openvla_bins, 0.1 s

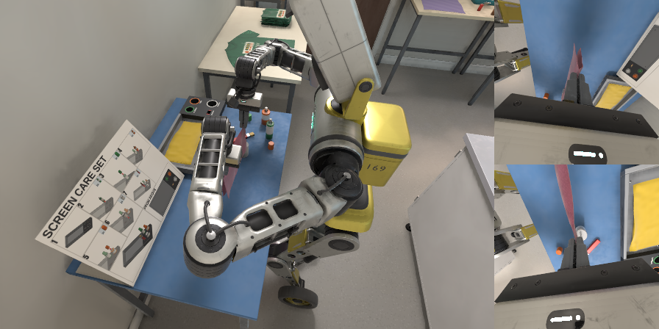R -13 -145 948, -5 71 71, -98 -19 11, 2. L -71 18 815, 1 50 87, -98 -18 12, 2. Base. Camera 839, 0 -64 -77

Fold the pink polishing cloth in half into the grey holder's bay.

120 114 135 130 124 131 0 121 114 134 129 124 131 0 128 128 128
